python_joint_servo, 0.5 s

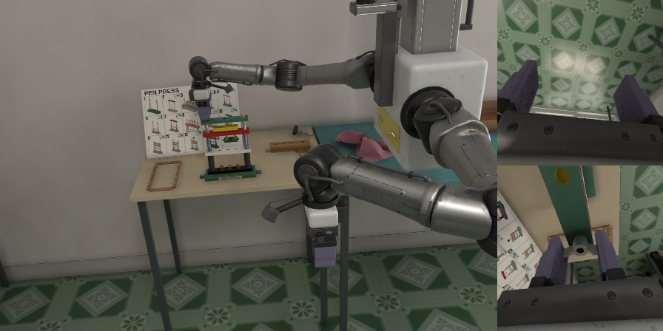R joints 71 46 -53 62 -113 104 11, 626 -466 1022, -1 1 -100, 3 100 1, 37. L joints 66 90 -62 130 92 -93 41, 340 420 1049, 0 0 -100, 0 -100 0, 94. Torso joints 343. Base. Camera 457 1200 1628, 1 -89 -45, -100 2 -8
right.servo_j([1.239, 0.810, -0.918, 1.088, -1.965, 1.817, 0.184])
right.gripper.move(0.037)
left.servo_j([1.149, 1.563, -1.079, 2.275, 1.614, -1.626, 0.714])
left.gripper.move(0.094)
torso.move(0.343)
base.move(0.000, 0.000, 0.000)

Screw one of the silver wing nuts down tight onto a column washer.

right.servo_j([1.199, 0.783, -0.816, 1.082, -2.039, 1.859, 1.354])
right.gripper.move(0.000)
left.servo_j([1.149, 1.561, -1.079, 2.277, 1.614, -1.626, 0.716])
